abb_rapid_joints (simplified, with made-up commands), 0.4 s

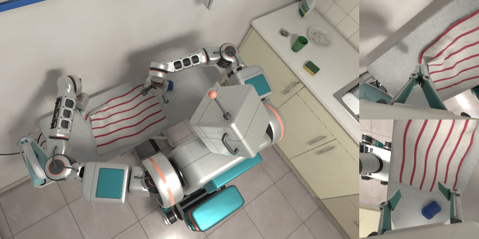R joints 104 2 -96 88 -110 103 -66, 476 57 995, -1 0 -100, 88 47 -1, 114. L joints 82 56 -73 90 -138 124 -54, 576 425 967, -1 0 -100, -69 -73 0, 0. Torso joints 289. Camera -42 426 2141, 28 -34 -90, -50 -85 17
T_ROB_R: MoveAbsJ [103.5,2.4,-95.8,87.6,-109.5,103.1,-66.1], v10, fine, tool0;
T_ROB_R: g_MoveTo 114.2;
T_ROB_L: MoveAbsJ [82.5,56.5,-73.3,89.9,-138.1,123.7,-54.3], v10, fine, tool0;
T_ROB_L: g_MoveTo 0.0;
Set_torso [288.9];

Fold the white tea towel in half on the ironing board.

T_ROB_R: MoveAbsJ [98.7,2.1,-96.5,84.0,-114.2,102.1,-42.9], v150, fine, tool0;
T_ROB_R: g_MoveTo 111.2;
T_ROB_L: MoveAbsJ [75.0,55.2,-72.0,89.7,-137.6,115.5,-50.7], v150, fine, tool0;
Set_torso [287.7];
